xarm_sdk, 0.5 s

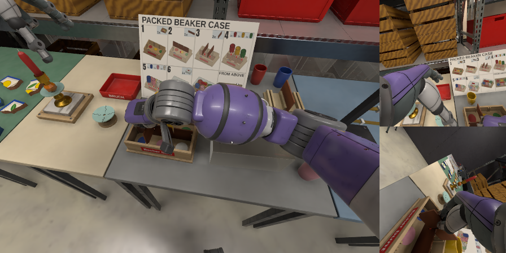R 475 60 103, 40 -10 -91, 36 93 6, 0, tips 16 39 124, 24 52 125, 7 53 125, -10 43 56. L 533 190 341, 3 -39 -92, -100 7 -6, 96, tips 15 12 123, 23 -106 124, 6 -106 125, -10 -40 66. Base. Head -10 54. Camera 160 -13 499, 58 -10 -81, -17 -98 0
right.set_servo_cartesian([475.2, 59.9, 103.3, 176.5, 24.4, 157.3])
right.set_gripper_position(0)
right.move_thumb(15.6, 38.6, 123.9)
right.move_index(24.0, 52.2, 125.4)
right.move_middle(7.5, 52.7, 124.8)
right.move_ring(-10.1, 42.8, 56.3)
left.set_servo_cartesian([532.6, 190.3, 341.0, -176.4, -22.7, -95.3])
left.set_gripper_position(850)
left.move_thumb(15.1, 12.3, 123.0)
left.move_index(23.2, -105.5, 124.3)
left.move_middle(5.9, -106.2, 125.3)
left.move_ring(-10.1, -40.4, 65.8)
base.move(0.0, 0.0, 0.0)
head.move(-10.1, 54.0)

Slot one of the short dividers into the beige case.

right.set_servo_cartesian([474.7, 60.1, 99.8, 176.3, 25.3, 157.3])
right.move_thumb(17.2, 54.7, 117.8)
right.move_index(21.4, 42.8, 121.5)
right.move_middle(5.9, 43.9, 120.0)
right.move_ring(-10.1, 42.0, 56.8)
left.set_servo_cartesian([532.6, 190.1, 341.0, -176.4, -22.6, -95.3])
left.move_thumb(15.0, 12.0, 123.1)
left.move_index(22.6, -105.6, 124.2)
left.move_middle(5.5, -106.2, 125.3)
base.move(0.0, -0.1, 0.0)
